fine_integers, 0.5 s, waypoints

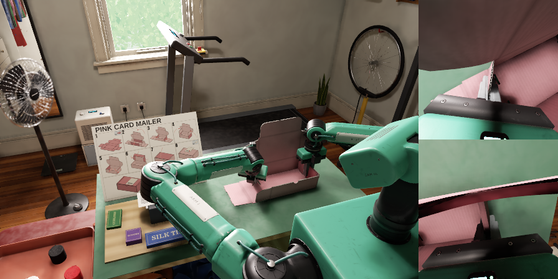R 592 -212 32, 0 0 -100, 2 -100 0, 9. L 629 19 18, 39 -27 -88, -57 -82 0, 3. Base. Camera -248 456 844, 81 -23 -54, -28 -96 -2
59234,-21157,3169,31395,382,43,872,62923,1905,1759,27768,-8768,7047,304,0,0,0

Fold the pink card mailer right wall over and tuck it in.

59509,-21200,1452,31401,431,41,734,63414,2079,-97,28103,-8930,7202,39,12,15,3
